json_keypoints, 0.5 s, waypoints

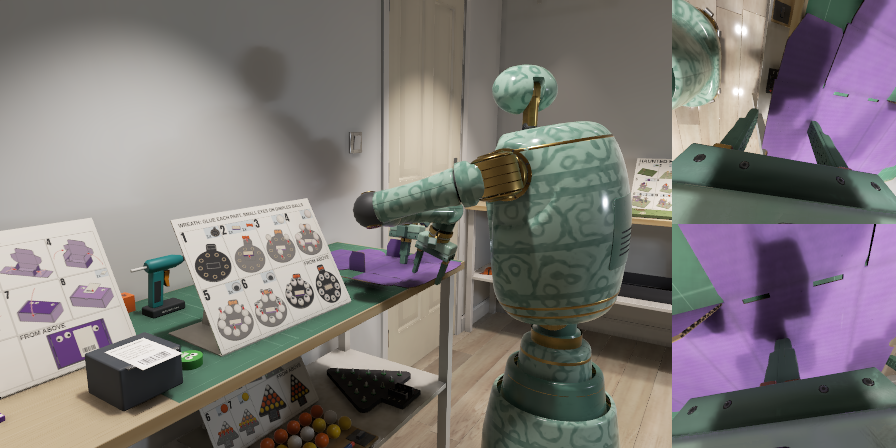R 508 -62 817, -1 23 -97, -100 -1 0, 0. L 368 38 814, 30 0 -95, 95 1 30, 70. Base. Camera -358 1374 1249, 62 -77 -18, -78 -62 -1
{"right": {"points": [509.0, -88.8, 933.4, 518.3, -61.6, 816.5, 498.3, -61.7, 816.6]}, "left": {"points": [331.1, 37.3, 928.4, 410.3, 37.8, 827.8, 325.0, 37.3, 800.5]}, "base": [0.0, 0.0, 0.000]}

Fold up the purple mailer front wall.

{"right": {"points": [509.3, -88.8, 922.0, 518.2, -61.9, 805.0, 497.7, -62.0, 805.2]}, "left": {"points": [347.6, 35.6, 934.8, 426.6, 36.1, 834.0, 341.3, 35.6, 806.9]}}
